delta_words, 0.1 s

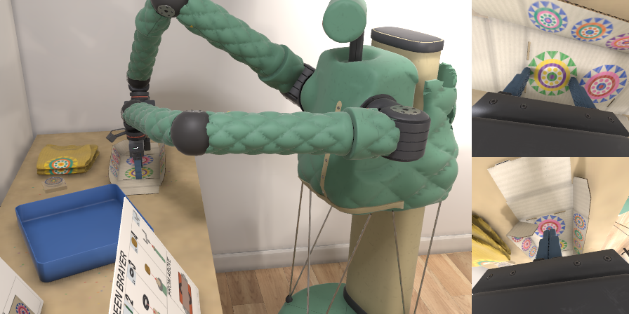R -348 742 1871, 4 94 -34, 99 1 13, 0. L -335 812 1704, 0 100 0, -13 0 99, 77. Base. Camera 825, 0 41 91, 100 0 0

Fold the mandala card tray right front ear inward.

R right 45 down 3 away 24 tipaway 0 open 5 L down 8 tipaway 0 B500500500
